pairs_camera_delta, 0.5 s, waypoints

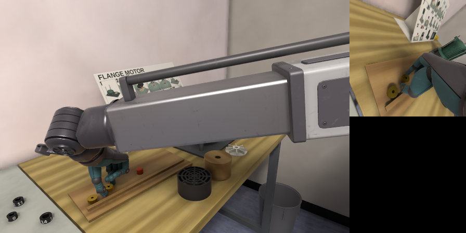R -170 178 576, 4 94 33, 23 -33 92, 12, tips 15 26 122, 15 69 123, 7 36 87, -8 32 78, -18 32 70. Base. Camera 1194, -4 -94 -33

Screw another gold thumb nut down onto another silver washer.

position x=+0 y=+0 z=+0 grip=-5 thumb thumb_x=+0 thumb_y=+4 thumb_z=+0 index index_x=+1 index_y=-4 index_z=-1 middle middle_x=+0 middle_y=+0 middle_z=+0 ring ring_x=+0 ring_y=+0 ring_z=+0 little little_x=+0 little_y=+0 little_z=+0 | base forward=+0 left=+0 turn_left=+0.0
